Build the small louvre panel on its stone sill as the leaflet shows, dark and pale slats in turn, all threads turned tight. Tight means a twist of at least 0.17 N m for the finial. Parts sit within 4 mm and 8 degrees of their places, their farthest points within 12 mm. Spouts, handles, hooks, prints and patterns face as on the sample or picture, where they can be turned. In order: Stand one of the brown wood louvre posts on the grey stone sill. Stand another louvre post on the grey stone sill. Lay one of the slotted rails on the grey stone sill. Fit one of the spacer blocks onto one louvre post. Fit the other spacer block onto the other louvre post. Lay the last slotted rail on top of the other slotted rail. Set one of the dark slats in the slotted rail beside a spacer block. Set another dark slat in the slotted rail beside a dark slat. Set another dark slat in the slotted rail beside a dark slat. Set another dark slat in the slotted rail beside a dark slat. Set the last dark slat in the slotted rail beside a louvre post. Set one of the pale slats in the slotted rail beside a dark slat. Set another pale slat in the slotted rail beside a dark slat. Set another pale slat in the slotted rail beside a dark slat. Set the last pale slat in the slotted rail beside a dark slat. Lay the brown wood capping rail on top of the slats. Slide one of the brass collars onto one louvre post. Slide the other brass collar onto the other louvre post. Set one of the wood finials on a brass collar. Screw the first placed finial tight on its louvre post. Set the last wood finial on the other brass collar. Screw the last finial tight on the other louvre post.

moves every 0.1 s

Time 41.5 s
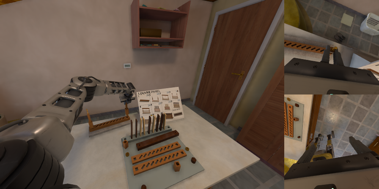C525 R585547247500600500578500437110e614516185 L464603422475582551590500544012e440536336 E539525

L500505499500500501500
L500506499
L501506499
L501506500
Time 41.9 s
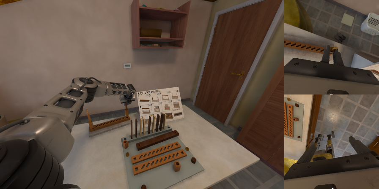C525 R585547247500600500578500437110e614516185 L464605422474582551590500544012e441537336 E539525

L500506500
L500506500
L500506500
L500507501
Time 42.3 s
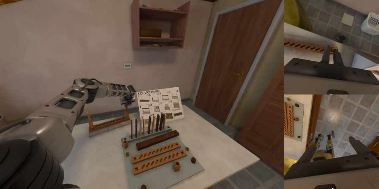C525 R585547247500600500578500437110e614516185 L464607422474582551590500544012e442538337 E539525

L500508501
L500508501
L500509501
L499510501
